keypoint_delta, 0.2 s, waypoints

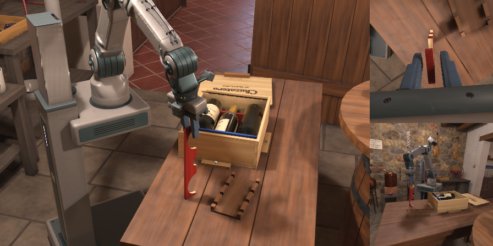R 16 675 1112, 12 99 11, 70 0 -72, 24. Base. Camera 913, 0 50 86, 100 0 0

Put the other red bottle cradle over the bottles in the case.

R484513484530489529530489529
